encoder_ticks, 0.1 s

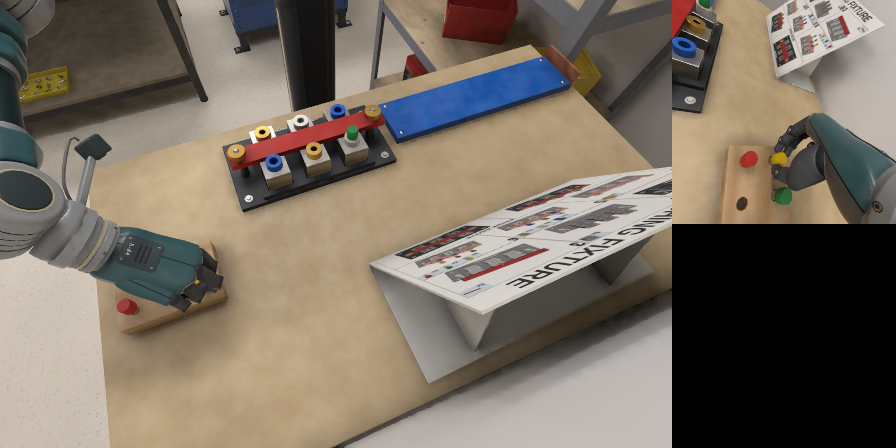R joints 61 71 -67 76 116 -65 -66, 538 -386 910, 1 0 -100, 50 87 1, 16, tips 15 29 124, 24 59 126, 7 60 125, -10 40 66, -21 39 59. Torso joints 698. Base. Camera 757 -259 1386, -43 17 -89, 37 93 0
2747,2855,1286,2913,3366,1309,1298,16,15,29,124,24,59,126,7,60,125,-10,40,66,-21,39,59,698,0,0,2048

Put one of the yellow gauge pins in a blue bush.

2746,2855,1286,2913,3366,1309,1298,0,16,42,121,23,56,124,6,53,123,-10,40,63,-21,39,57,698,0,0,2048
